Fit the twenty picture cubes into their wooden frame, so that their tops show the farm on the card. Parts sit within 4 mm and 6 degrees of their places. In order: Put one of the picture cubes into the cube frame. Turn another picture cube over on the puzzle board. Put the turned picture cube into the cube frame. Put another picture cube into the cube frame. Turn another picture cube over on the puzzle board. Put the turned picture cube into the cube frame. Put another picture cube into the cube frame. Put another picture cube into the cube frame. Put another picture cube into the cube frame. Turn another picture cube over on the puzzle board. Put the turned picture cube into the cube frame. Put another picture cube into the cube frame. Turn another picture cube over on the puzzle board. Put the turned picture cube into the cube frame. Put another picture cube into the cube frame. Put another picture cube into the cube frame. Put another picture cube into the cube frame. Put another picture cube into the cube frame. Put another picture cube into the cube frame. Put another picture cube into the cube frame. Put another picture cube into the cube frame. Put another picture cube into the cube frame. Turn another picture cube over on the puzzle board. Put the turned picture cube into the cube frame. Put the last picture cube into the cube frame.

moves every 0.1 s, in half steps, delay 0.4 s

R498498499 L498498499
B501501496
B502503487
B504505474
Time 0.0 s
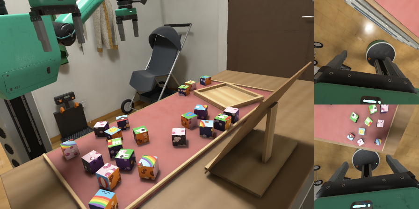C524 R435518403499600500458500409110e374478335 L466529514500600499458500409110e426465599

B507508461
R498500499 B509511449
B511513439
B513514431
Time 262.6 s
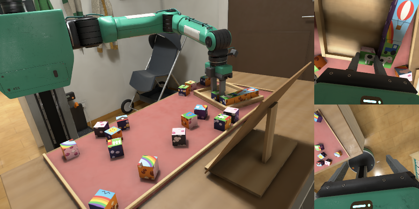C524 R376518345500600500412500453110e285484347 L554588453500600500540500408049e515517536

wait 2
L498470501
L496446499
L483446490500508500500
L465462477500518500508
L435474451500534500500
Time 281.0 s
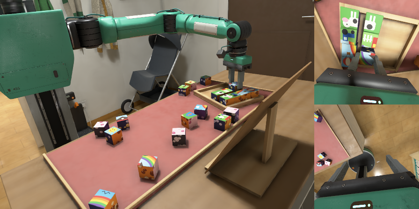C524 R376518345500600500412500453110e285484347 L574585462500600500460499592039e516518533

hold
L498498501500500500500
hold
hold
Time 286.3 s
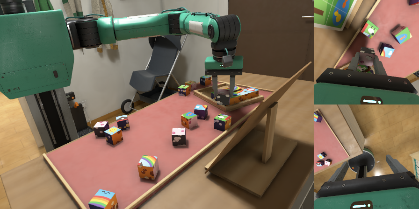C524 R376518345500600500412500453110e285484347 L545573424502599517400500508039e523517505

L424498548527402515500
L423496544522402521500e495502543
L422496540517402524500e490500561
L423496538513402525500e483500581
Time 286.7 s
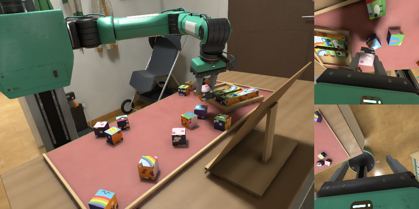C524 R376518345500600500412500453110e285484347 L530573434479593530418500442039e523518507

L423498536508402529500
L425498531502402531500
L429502528498402532500
L440502523495416526500
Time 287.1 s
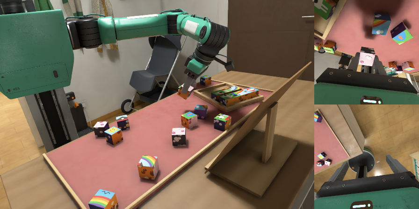C524 R376518345500600500412500453110e285484347 L517573441450585518466500406039e521518520

L457500516493438519500
L475518509495464512500e473494547
L490550503497484505500e496504509
L498564501498496501509e508506492
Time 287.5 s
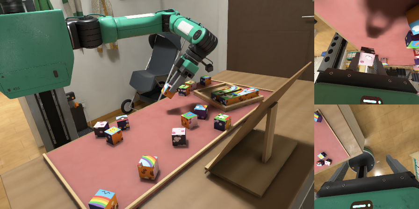C524 R376518346500600500412500453110e285484347 L502573447434571474537500407039e511516545

L499558502e510504483
L504544505500500500500e508502485
L513528509e508502490
L520520513e506502492
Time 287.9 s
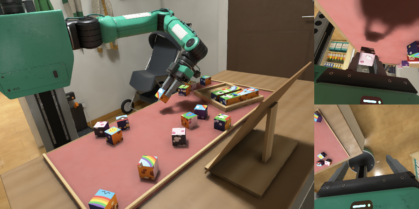C524 R376518345500600500412500453110e285484347 L500582447435568466547500412039e508516549

L520522513e504504493
L515520510502500499512
L506512507
hold
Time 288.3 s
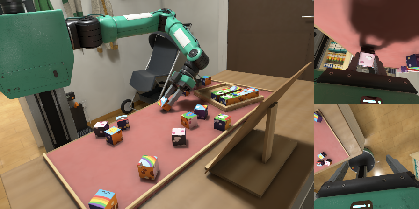C524 R376518346500600500412500453110e285484347 L503589449435568465547500412040e509516548

L496498501499500498500
L498496501502500493500
L498494501509500481500
L496492499519500464500
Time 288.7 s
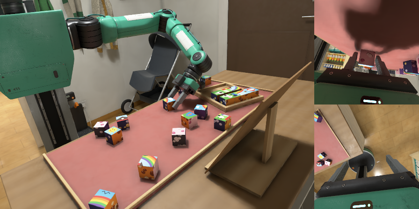C524 R376518345500600500412500453110e285484347 L505592450435568466547501412052e510516547

L493490498528502445500
L493490498533502433500
L495488497534500428500
L499488496530498436500
